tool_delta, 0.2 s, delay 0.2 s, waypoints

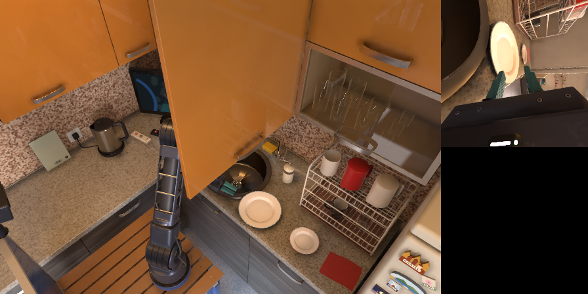R 12 1460 1040, 86 32 -39, 29 -95 -13, 40. Camera 1555, -3 73 68, 100 4 0

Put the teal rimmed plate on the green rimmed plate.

R498476522502498501500
